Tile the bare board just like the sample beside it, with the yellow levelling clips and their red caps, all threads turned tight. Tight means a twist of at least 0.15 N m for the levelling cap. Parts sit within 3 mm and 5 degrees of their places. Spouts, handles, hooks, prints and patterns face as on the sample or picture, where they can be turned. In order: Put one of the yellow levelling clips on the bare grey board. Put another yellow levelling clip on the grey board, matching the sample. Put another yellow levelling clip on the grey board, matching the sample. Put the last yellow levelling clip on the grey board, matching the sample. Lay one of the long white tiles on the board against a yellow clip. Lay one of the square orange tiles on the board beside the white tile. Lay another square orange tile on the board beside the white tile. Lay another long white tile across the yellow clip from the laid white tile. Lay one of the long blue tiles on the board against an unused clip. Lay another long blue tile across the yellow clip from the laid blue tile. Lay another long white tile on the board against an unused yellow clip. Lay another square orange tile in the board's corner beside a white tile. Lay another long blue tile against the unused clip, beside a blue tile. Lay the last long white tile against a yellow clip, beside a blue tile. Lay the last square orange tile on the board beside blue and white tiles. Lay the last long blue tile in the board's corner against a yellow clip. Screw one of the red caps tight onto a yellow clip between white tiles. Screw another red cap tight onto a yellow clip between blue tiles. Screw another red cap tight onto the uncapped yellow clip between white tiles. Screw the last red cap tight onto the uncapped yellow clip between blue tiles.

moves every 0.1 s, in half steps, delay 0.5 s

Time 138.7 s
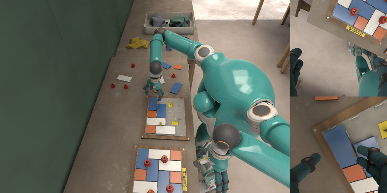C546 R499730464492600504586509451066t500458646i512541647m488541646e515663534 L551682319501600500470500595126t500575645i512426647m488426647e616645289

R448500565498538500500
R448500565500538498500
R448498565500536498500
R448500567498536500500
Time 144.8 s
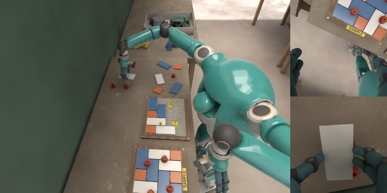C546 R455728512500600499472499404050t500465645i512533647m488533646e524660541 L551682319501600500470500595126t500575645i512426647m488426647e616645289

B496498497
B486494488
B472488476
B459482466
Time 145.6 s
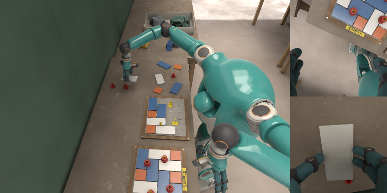C546 R460728510501600498472499404050t500465645i512533647m488533646e528659545 L550682321501600500472500596126t500575645i512426647m488426647e616645291

B473489476
B488495489
hold
hold
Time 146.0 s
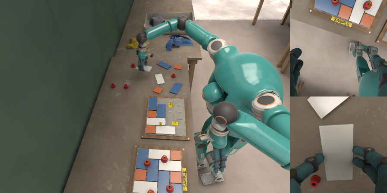C546 R489728540500600498462498408050t500465645i512533647m488533646e559659566 L557681342501600500483500598126t500575645i512426647m488426647e617645304

hold
hold
hold
hold
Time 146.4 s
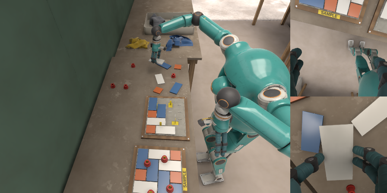C546 R509728557499600498455498411050t500465645i512533647m488533646e580659577 L562681355500600500490500600126t500575645i512426647m488426647e618645312

hold
hold
hold
R507488478500498500500
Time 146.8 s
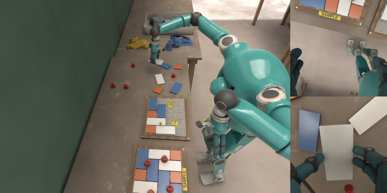C546 R507728556500600498455498411050t500465645i512533647m488533646e579659577 L561682354501600500490500599126t500575645i512426647m488426647e618645311

R513478451500494500500
R519476426500492500500
R525484407500492500500
R526492398500490500500
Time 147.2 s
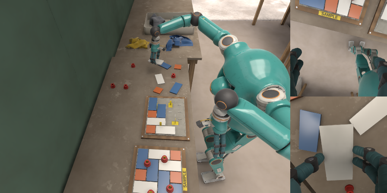C546 R507728556500600498455498411050t500465645i512533647m488533646e579659577 L561682354501600500490500599126t500575645i512426647m488426647e618645311

R527494395500490500500
R527498395500490500500
R527498395500490500500e459506474
R527498395500490500500e455506469
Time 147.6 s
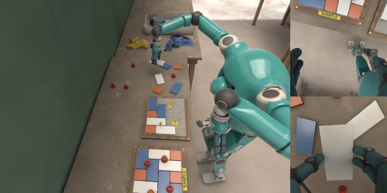C546 R510724547500600498458498409050t500465645i512533647m488533646e579658577 L561682354501600500490500599126t500575645i512426647m488426647e618645311

R527500395500490500500e449512463
R528500397499490498500e447516457
R527502395499490498500e442516450
R527496395500490500500
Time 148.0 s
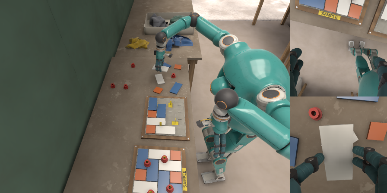C546 R516723524499600499465499406050t500465645i512533647m488533646e573660574 L561682354501600500490500599126t500575645i512426647m488426647e618645311

R529502395500490500500
R527498395498490501500
R527500395498490501500
R527498395500490500500
